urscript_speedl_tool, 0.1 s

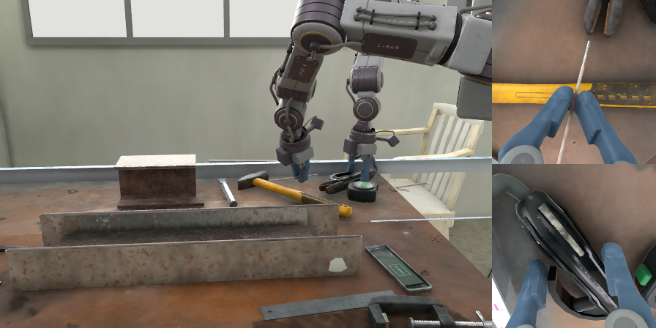R 296 397 1144, -7 100 -3, 37 0 -93, 50. L 130 356 1022, 19 91 36, 53 21 -82, 2. Base. Camera 423, 0 31 95, 100 0 0

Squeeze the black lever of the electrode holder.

speedl(in_tool([0.000, 0.000, 0.000, 0.00, 0.00, 0.00]), a=5) # right
rq_move(108) # right
speedl(in_tool([-0.044, 0.044, -0.092, -0.20, 0.08, 0.19]), a=5) # left
rq_move(253) # left
set_base([0.000, 0.000, 0.00])
